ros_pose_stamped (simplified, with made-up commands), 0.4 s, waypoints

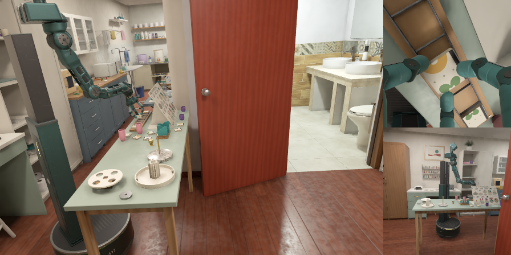R 539 56 70, 23 -24 -94, -26 -95 18, 44, tips 0 -33 153, 19 11 149, -31 18 152. Base. Camera -420 -1558 601, 64 69 -34, 71 -70 -7
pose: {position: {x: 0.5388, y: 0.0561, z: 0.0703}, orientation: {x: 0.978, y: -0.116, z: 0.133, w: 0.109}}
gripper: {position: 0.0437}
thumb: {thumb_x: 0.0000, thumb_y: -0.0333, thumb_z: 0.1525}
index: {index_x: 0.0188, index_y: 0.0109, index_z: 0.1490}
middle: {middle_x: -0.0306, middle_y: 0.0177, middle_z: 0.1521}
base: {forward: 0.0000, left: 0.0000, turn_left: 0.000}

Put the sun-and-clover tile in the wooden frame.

pose: {position: {x: 0.5445, y: 0.0593, z: 0.0611}, orientation: {x: 0.977, y: -0.130, z: 0.137, w: 0.098}}
gripper: {position: 0.0287}
thumb: {thumb_x: 0.0000, thumb_y: -0.0250, thumb_z: 0.1500}
index: {index_x: 0.0188, index_y: 0.0107, index_z: 0.1491}
middle: {middle_x: -0.0166, middle_y: 0.0147, middle_z: 0.1481}
